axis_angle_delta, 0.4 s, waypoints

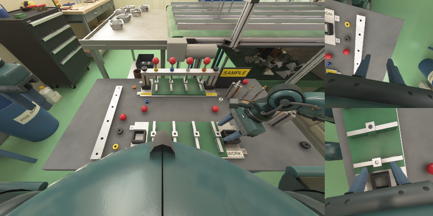R 305 -251 75, 0 34 -94, 100 3 1, 56. L 310 370 231, 0 0 -100, 0 100 0, 41. Base. Head 0 52. Camera 105 0 478, 62 0 -78, 0 -100 0

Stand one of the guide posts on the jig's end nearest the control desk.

right position: 3.9 -15.3 4.4; rotation: -0.37 -0.11 0.92 26.5; gripper: 6.2
left position: 0.0 0.0 0.0
base: 0.0 0.0 0.0
